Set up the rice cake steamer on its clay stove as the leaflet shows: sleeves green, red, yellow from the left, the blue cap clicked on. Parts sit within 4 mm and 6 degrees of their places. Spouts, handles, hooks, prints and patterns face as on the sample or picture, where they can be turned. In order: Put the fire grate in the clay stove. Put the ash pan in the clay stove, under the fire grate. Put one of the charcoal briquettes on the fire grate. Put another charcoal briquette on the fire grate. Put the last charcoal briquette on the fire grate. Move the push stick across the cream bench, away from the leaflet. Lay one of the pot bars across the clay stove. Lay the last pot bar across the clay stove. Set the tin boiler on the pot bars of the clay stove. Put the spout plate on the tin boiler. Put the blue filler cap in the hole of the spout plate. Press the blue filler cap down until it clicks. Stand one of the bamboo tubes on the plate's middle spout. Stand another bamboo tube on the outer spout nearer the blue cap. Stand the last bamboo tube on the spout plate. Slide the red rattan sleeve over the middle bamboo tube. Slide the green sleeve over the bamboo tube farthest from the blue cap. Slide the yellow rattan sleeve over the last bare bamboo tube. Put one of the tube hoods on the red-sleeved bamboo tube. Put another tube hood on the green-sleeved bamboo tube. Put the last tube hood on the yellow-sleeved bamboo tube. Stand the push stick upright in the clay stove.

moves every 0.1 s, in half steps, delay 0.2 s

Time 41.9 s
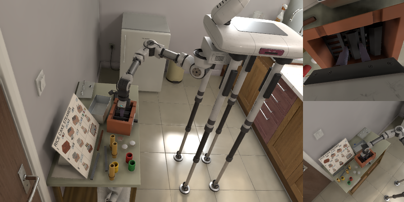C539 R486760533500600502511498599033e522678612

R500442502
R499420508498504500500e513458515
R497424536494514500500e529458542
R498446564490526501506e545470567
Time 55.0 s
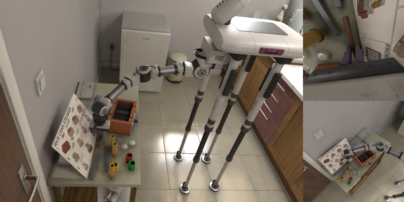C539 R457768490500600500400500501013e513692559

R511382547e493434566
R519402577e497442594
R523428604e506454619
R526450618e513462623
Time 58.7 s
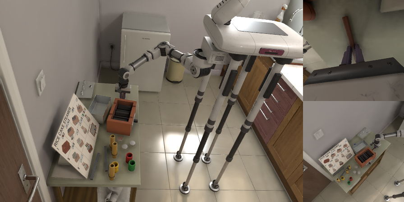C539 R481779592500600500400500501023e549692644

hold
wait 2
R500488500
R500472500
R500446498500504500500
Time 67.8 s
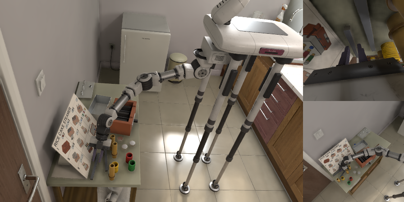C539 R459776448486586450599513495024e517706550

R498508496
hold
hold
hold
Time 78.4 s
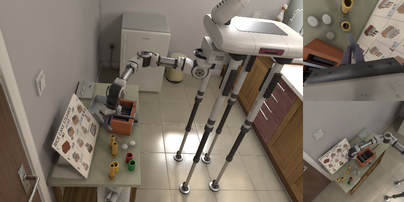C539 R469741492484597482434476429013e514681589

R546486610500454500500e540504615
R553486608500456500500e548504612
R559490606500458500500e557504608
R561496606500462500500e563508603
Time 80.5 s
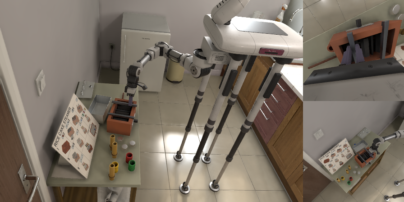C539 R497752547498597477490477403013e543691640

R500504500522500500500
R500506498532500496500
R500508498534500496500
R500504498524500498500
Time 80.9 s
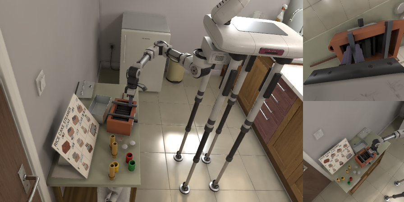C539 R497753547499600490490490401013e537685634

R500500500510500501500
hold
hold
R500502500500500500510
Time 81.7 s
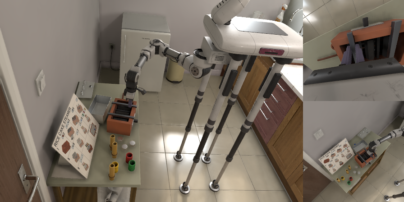C539 R497753547501600501490501401021e532682629

hold
R498492500
R498482500
R494466502
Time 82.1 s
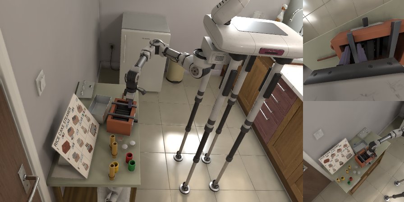C539 R497753547500600501490501401022e532682629

R484452503500504500500
R458452503500516500500e495472492
R429470505500534500500e484480477
R413488508500550500500e480492473
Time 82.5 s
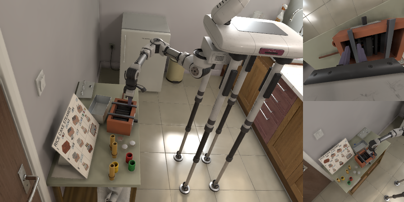C539 R493745547500600501485501401022e532678628

R411502508500562500500e478504470
R413508508500570500500e476508466
R415510508500572502500e478510468
R415510508500572502500e476512464
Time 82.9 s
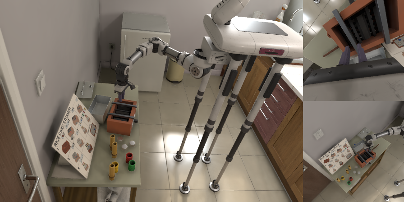C539 R478743549501600500452501412022e528678622

R415510508500572502500e477506460
R417512506500572502500
R415512506500572502500
R415514508500570502500
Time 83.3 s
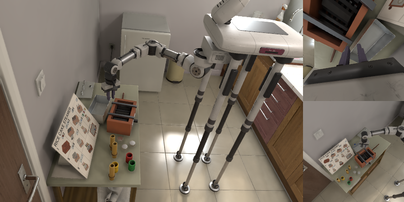C539 R460746551501600500415500447022e523680614

R413518510500570502500e472516438
R415526508500560502500e473514430
R421540507500544502500
R442546504500526502500
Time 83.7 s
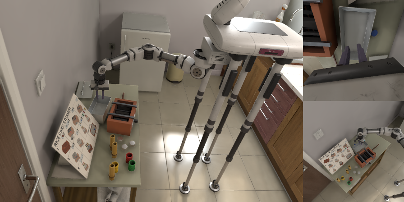C539 R443748552500600499400500495022e517683601

R470542504502512500500
R490526501
R498512500
R498504500500500502500
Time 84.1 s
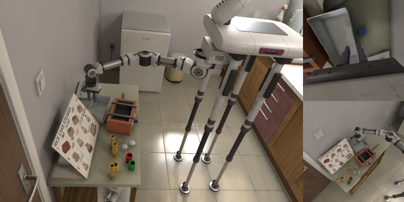C539 R433757553500600499401501512022e514689591

hold
R500500500
R500504498
R500514498500498500500
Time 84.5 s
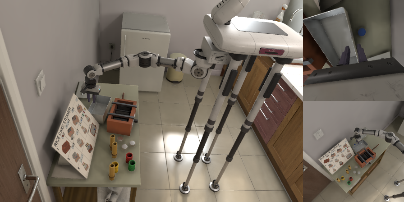C539 R433758553500600499401500512022e514689591

R500528500
R500542500
R500546500
R500540500
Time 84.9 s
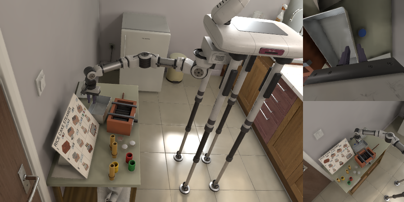C539 R433763553500600499401500511022e514692590

R500524500500500502478
R500512500
R500502502
hold
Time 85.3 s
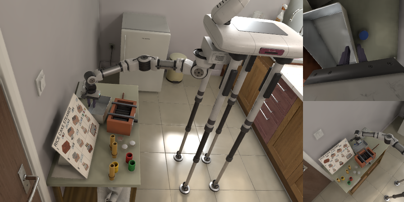C539 R433768553499600499401499511022e515695590

hold
hold
hold
hold
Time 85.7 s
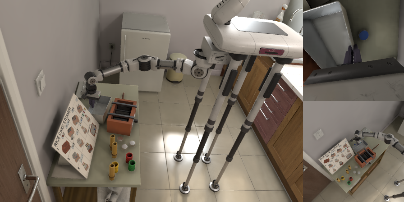C539 R433768553499600499401499511003e515695590

R500492500
R500480500
R500456500e496470506
R500428500
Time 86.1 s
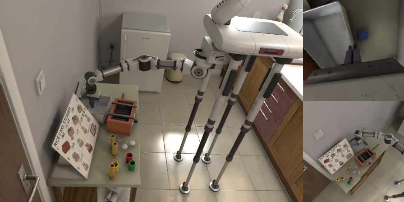C539 R433767553499600499401499511003e515694591

R500400500
R500382500
R504372498e502432506
R512370495e502432506
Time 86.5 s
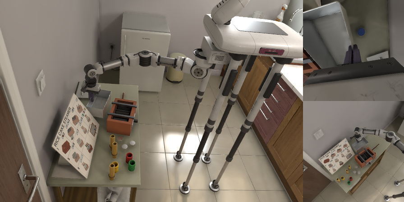C539 R432749553499600499401499511003e515685593

R529382488e509438519
R554408478e514450535
R581444466e522458552
R603480455e524476558
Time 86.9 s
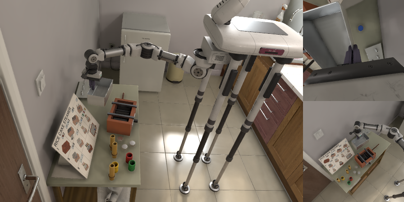C539 R440724550498600500401498511003e517672598

R614512452e522492554
R616532450498498496500e517504543
R603546455e512510531
R585554464
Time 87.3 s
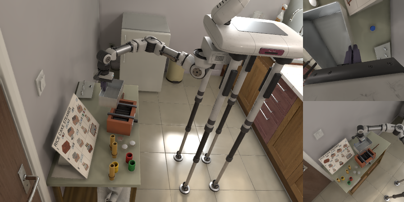C539 R460726541498600500401498511003e521669609

R558554474
R529544488500500498500
R510528495
hold
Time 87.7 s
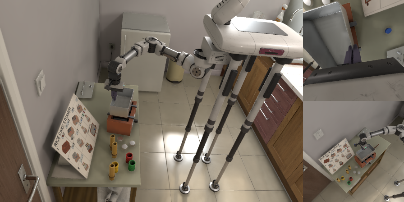C539 R472736536499600500401499511003e522673612

hold
hold
R500502502500500496500
R502506502
R502512500
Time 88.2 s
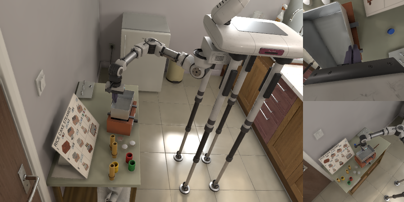C539 R473738536499600500401499511003e522674612

R500512500
R500508500
R500504500498500500512
hold
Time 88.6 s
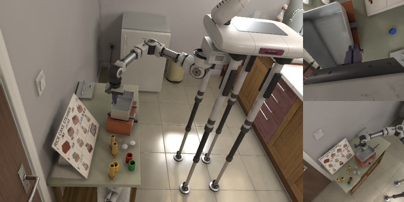C539 R473741536500600500401500511003e522675611

R502500500500500498500
hold
hold
hold
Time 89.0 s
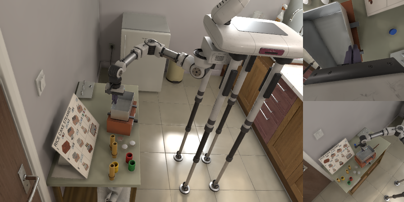C539 R473741536501600500401501510013e522676611

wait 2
R498490500
R498476500e502482502
R500452500e502470500
R500436500e504464500
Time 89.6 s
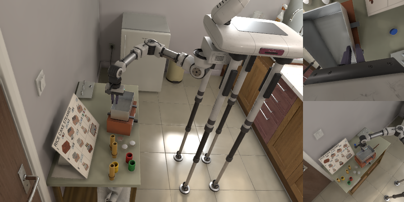C539 R473739536501600499401501510015e522675611

R500434500e504468498
R500444500e504472498
R500466500
R500486500
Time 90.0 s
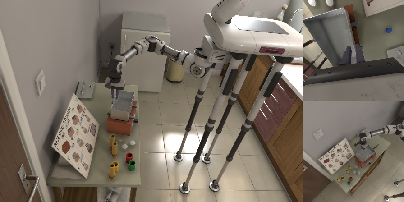C539 R473727536501600500401501510015e522668611

R500486500
R500476500
R500470500
R500474500
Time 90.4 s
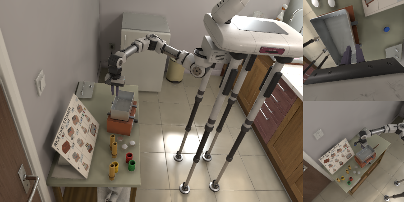C539 R473722536501600500401501510015e523666611

R500486500
hold
hold
B500499500
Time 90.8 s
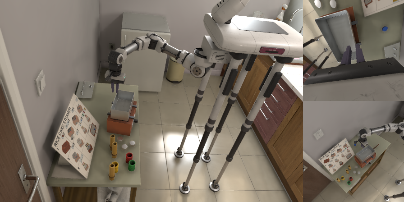C539 R473719536501600500401501510015e523665611

B500494500
B499486500
B499477500
B498469500
B498465500
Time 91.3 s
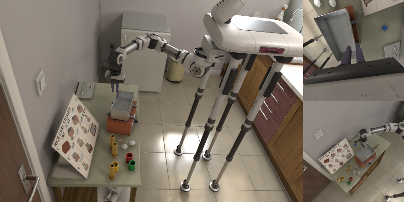C539 R473719539501600500401501510015e523665616

B498465499
B498469499
B499475500
B499485500
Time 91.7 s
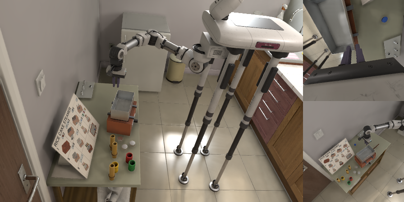C539 R473719554501600500401501511015e523665630

hold
hold
hold
hold
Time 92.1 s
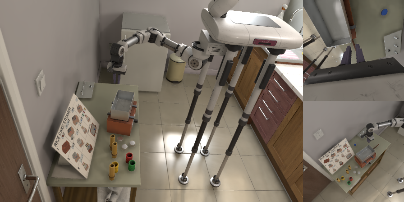C539 R473719559501600499401501511015e523665634

hold
hold
hold
R498488502500500500519
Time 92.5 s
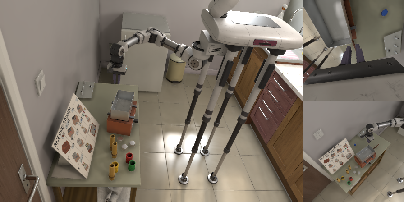C539 R473719559501600500401501511015e523665634

R491480509500502500500
R472486524498506500500
R453506541496514502500
R436530554492528501500
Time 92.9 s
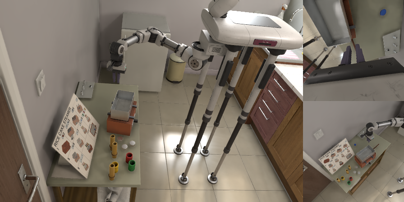C539 R469716562501600499401501513033e523664634

R428546559486544503500e508532527
R428552559483556507500e514532533
R430552557483562511500e514532533
R432552553483564513500
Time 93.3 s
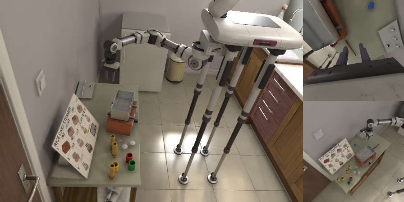C539 R457724572497600491408501539034e525670639

R432550553483564513500
R430550555485564515500
R430550555487564517500e511526519
R430552557491564519500
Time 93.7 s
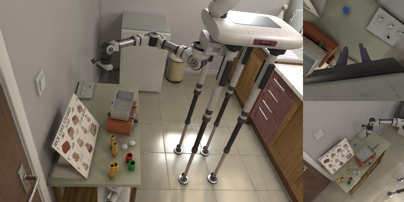C539 R442734584482597484435501576034e527678645

R430550559493564520500
R430552557492564522500
R432556557494564522500
R430562555499560520500e486528475
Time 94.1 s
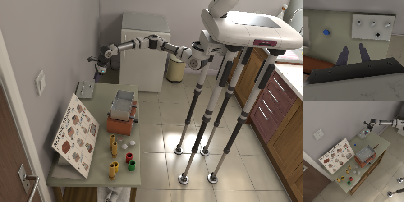C539 R426746598461592492481501598034e528684646

R428566553501554518500e475530458
R433570545503540514500e472538448
R443570534501526510500e476544448
R459554519502512506500
